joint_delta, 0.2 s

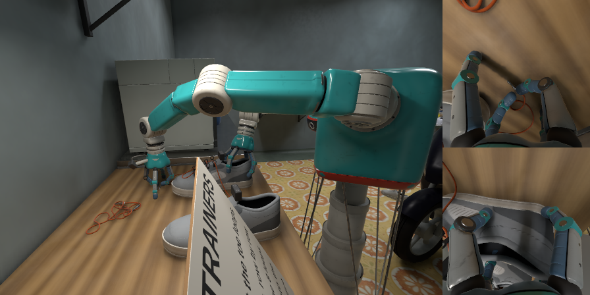R joints 92 8 -83 86 80 -58 -73, 370 172 53, 9 39 -92, -99 16 -3, 91, tips 0 -57 123, 59 0 123, 0 48 123, -54 0 123. L joints 93 37 -123 48 -48 63 47, 611 304 9, 1 1 -100, 86 51 1, 5, tips 0 9 112, 75 0 122, 0 -9 112, -75 0 122. Torso joints 458. Base. Camera 100 817 364, 43 -85 -30, -89 -45 -3

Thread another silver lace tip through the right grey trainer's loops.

R497500501498505502496485t499535495i457486494m493467491r548488487 L498498499497500502500510t500505499i510500495m500495499r486500492 B500500500
